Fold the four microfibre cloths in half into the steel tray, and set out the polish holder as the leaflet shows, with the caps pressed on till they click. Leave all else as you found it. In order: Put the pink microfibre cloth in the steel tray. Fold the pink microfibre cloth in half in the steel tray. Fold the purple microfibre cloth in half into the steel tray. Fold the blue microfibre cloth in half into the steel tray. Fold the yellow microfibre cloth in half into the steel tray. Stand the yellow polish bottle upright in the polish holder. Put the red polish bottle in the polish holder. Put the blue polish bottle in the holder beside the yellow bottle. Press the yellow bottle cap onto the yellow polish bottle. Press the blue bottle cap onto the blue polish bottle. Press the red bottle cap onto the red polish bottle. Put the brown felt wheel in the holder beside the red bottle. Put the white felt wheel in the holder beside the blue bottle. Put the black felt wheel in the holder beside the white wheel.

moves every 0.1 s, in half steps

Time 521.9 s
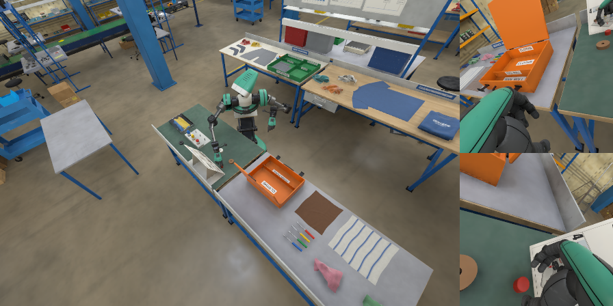C550 R437896544500600500520500402044t515517624i524576625m506576625r490540566l479540559e418844650 L566866624482598493513509599023t515479624i515427625m506457574r490460566l479461560e628867703

hold
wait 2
R499502501
R500504500
R499508499
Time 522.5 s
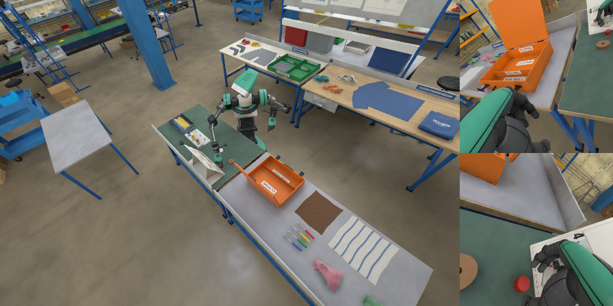C550 R437897544500600500520500402044t515517624i524576625m506576625r490540566l479540559e418844650 L566866624482598493513509599023t515479624i515427625m506457574r490460566l479461560e628867703

R500510497
R499510499
R499510499499498499500
R499510499
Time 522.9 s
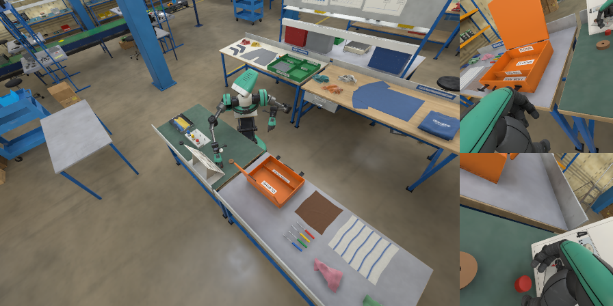C550 R436900543500600500520500402044t515517624i524576625m506576625r490540566l479540559e419845650 L566866624482598493513509599023t515479624i515427625m506457574r490460566l479461560e628867703

R500510500
R500510500
R500510500
R500510500
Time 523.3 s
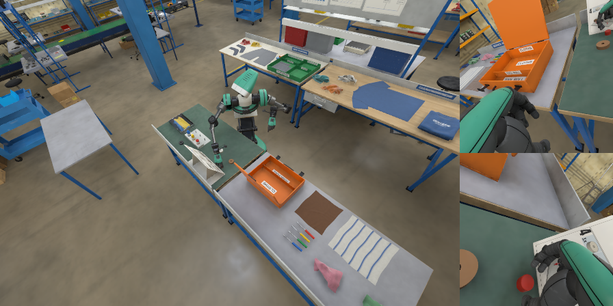C550 R436902543500600500521500402044t515517624i524576625m506576625r490540566l479540559e419846650 L566866624482598493513509599023t515479624i515427625m506457574r490460566l479461560e628867703

R500510500
R500510500
R500510500
R500512500
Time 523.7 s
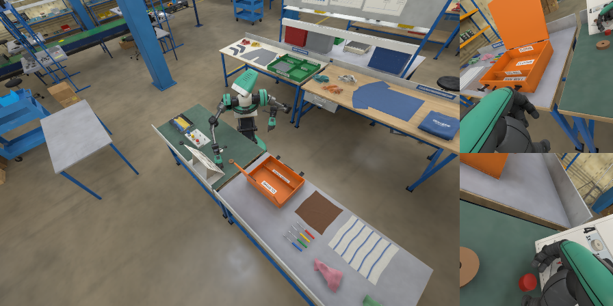C550 R436904543500600500521500402044t515517624i524576625m506576625r490540566l479540559e420848650 L566866624482598493513509599023t515479624i515427625m506457574r490460566l479461560e628867703

R500512500
R500512500
R501510501
R501508501
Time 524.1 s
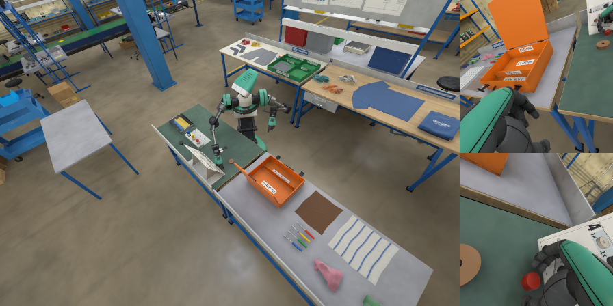C550 R436907543500600500521500402044t515517624i524576625m506576625r490540566l479540559e421849649 L566866624482598493513509599023t515479624i515427625m506457574r490460566l479461560e628867703

R500504500
hold
R500500500
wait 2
Rt500504500i500496500m500496500
